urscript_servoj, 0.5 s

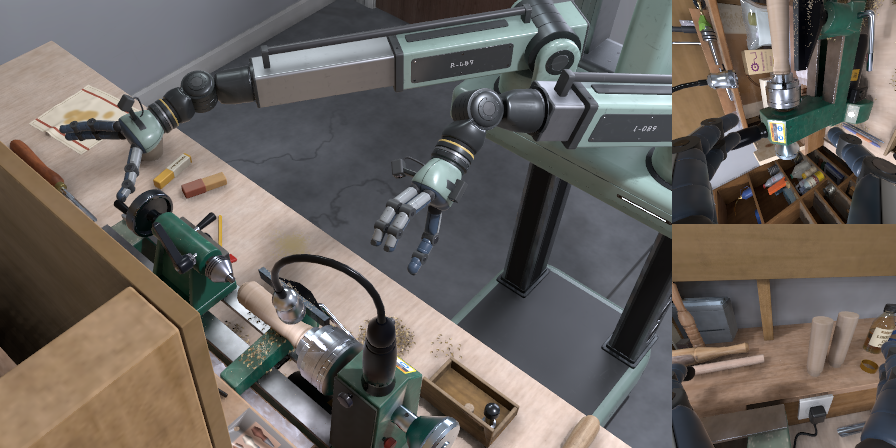R joints 36 87 240 70 -29 14, 818 -596 306, 97 -15 -20, -15 -99 4, 126, tips 0 -103 125, 12 100 130, -12 102 129. L joints -31 103 38 -42 -58 37, 639 -28 373, 86 14 -50, -51 11 -85, 98, tips 0 58 146, 12 -57 147, -12 -57 147. Torso joints 700. Camera 1221 402 1222, -49 -47 -74, -69 73 -1
servoj([0.6309, 1.5213, 0.240, 1.2252, -0.4979, 0.2454]) # right
rq_move(0) # right
set_thumb([0.000, -0.103, 0.125]) # right
set_index([0.012, 0.100, 0.130]) # right
set_middle([-0.012, 0.102, 0.129]) # right
servoj([-0.5469, 1.8024, 0.038, -0.7263, -1.0156, 0.6467]) # left
rq_move(57) # left
set_thumb([0.000, 0.058, 0.146]) # left
set_index([0.012, -0.057, 0.147]) # left
set_middle([-0.012, -0.057, 0.147]) # left
set_torso([0.700])

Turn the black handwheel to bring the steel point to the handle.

servoj([0.6346, 1.4294, 0.239, 1.3943, -0.4712, 0.0587]) # right
set_index([0.012, 0.102, 0.128]) # right
set_middle([-0.012, 0.103, 0.129]) # right
rq_move(56) # left
